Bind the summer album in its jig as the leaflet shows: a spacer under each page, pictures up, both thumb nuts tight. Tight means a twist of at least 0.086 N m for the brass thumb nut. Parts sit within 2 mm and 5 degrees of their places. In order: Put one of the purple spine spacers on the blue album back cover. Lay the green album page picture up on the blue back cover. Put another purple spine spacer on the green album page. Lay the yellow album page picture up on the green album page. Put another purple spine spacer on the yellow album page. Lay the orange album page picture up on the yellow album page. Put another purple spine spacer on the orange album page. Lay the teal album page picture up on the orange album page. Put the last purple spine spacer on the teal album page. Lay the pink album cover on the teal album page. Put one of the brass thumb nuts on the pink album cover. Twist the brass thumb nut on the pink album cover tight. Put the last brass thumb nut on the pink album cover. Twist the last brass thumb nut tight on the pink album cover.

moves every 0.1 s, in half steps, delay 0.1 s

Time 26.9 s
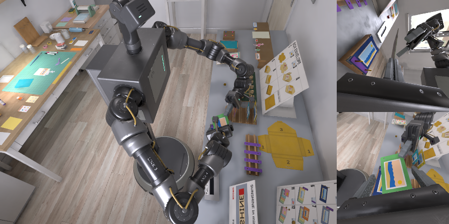C552 R543712387522558578590458506098e491669282 L552715402446527420458409498002e548682506

R500500500 L501498476
L500500493500498500500
hold
hold
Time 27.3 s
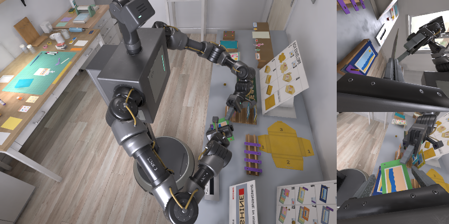C552 R543712387522558578590458506098e491669282 L553715397446527420458409498002e549682500

L500498500
hold
hold
hold
R505510511
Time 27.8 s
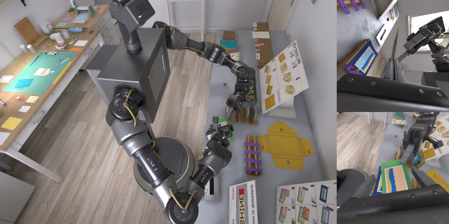C552 R543712387522558578590458506098e491669282 L553715397447527420458409498002e549682501

R510522520
R513530520500498500500
R512528511
R506518506
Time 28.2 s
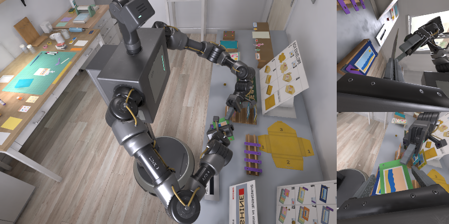C552 R544715390522558578590458506098e493671285 L553715397447527420458409498002e549682501

R501506502
R500500500
R500498500499500498483
hold
